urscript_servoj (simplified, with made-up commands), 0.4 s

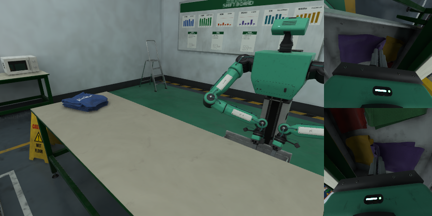R joints 53 15 -113 109 18 -81 22, 382 24 715, 44 7 -89, -90 0 -44, 3. L joints 41 42 -99 121 8 -72 5, 381 129 723, 44 -10 -89, 90 1 44, 3. Torso joints 687. Base. Camera 1565 293 1459, -68 -64 -37, -69 73 0
right: servoj([0.9321, 0.2602, -1.9726, 1.8939, 0.3065, -1.4063, 0.3845])
right: rq_move(247)
left: servoj([0.7078, 0.7402, -1.7288, 2.1154, 0.1316, -1.2542, 0.0944])
left: rq_move(248)
set_torso([0.687])
set_base([0.000, 0.000, 0.0000])

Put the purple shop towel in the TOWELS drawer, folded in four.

right: servoj([0.9139, 0.2660, -1.9513, 1.8816, 0.4598, -1.3376, 0.3446])
left: servoj([0.7103, 0.7353, -1.7385, 2.1060, 0.3063, -1.2418, 0.0589])
left: rq_move(253)
